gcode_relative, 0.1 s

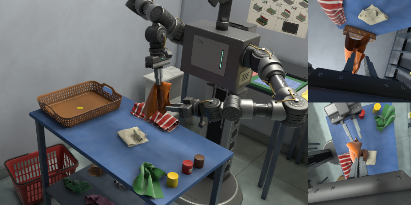R 519 7 313, 3 21 -98, 100 0 3, 3. L 518 86 218, 16 -95 -28, 99 17 0, 28. Base. Camera 1591 918 947, -67 -58 -47, -68 73 7

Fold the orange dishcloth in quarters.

T1 G91 G1 X0.0 Y0.0 Z0.0 A0.0 B0.0 C0.0 S5.6
T2 G91 G1 X-0.2 Y-1.9 Z-0.8
